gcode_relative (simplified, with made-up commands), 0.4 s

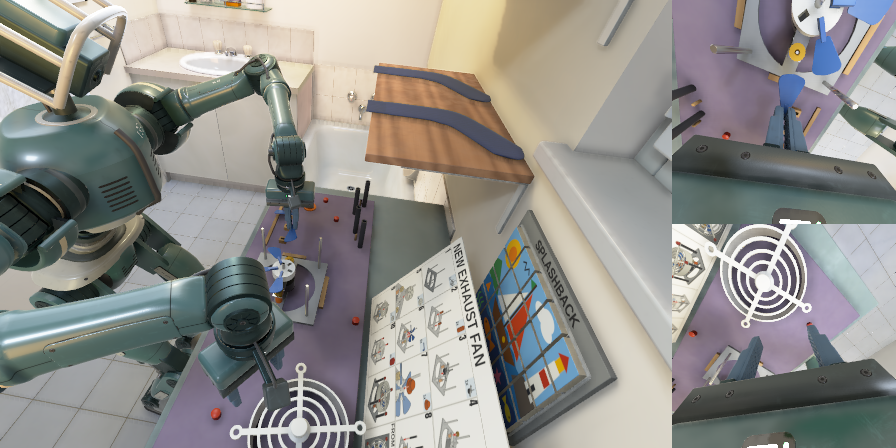R 510 -344 182, -1 0 -100, -58 -82 0, 63. L 459 68 119, 2 -1 -100, -99 -13 -2, 4. Base. Camera 622 -532 675, -6 75 -66, 99 15 7

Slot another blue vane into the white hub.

T2 G91 G1 X13.3 Y-64.2 Z16.0 A-0.4 B-0.4 C31.9 S0.2
